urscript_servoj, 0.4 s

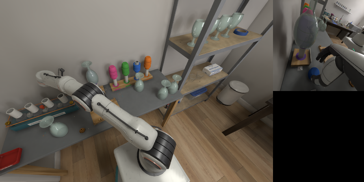R joints -34 63 44 -71 129 113, 668 261 76, 17 -10 -98, -51 -86 0, 70, tips 21 21 177, 34 112 178, 9 113 178, -14 57 93, -31 57 82. Torso joints 461. Base. Camera 12 125 763, 58 -28 -76, -44 -90 0
servoj([-0.5913, 1.1071, 0.7663, -1.2323, 2.2468, 1.9755])
rq_move(124)
set_thumb([0.021, 0.021, 0.177])
set_index([0.034, 0.112, 0.178])
set_middle([0.009, 0.113, 0.178])
set_ring([-0.014, 0.057, 0.093])
set_little([-0.031, 0.057, 0.082])
set_torso([0.461])
set_base([0.000, 0.000, 0.0000])

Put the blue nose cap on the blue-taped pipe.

servoj([-0.5990, 1.1542, 0.7217, -1.2293, 2.2484, 1.9823])
rq_move(123)
set_index([0.034, 0.111, 0.178])
set_middle([0.009, 0.112, 0.178])
set_little([-0.030, 0.056, 0.084])
